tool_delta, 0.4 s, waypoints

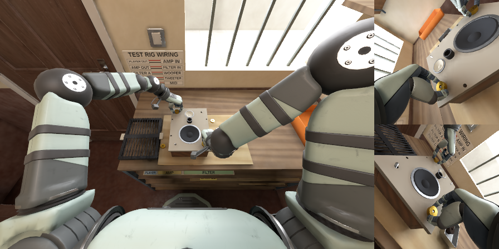R 79 514 252, 0 100 0, -13 0 99, 9, tips 10 25 104, 14 56 105, 6 36 56, -8 34 51. L -56 514 448, -1 100 0, -98 -1 -18, 10, tips 16 -23 104, 13 -55 105, 5 -36 56, -8 -34 51. Base. Head 0 55. Camera 637, 0 82 57, 100 0 0

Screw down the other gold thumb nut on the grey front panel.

R502500500500500578491t505513497i501488497m500500498r500500498 L501500499500499577490t497487497i502513496m500500498r500499498 B500500500
